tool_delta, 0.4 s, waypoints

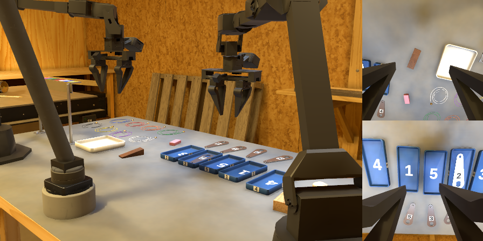R 121 164 911, 2 100 1, -77 1 64, 41. L -192 121 1024, -1 100 -2, -81 0 59, 66. Camera 321, 0 20 98, 100 0 0

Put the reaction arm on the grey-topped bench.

R467554550500498502500 L501512498500499500500
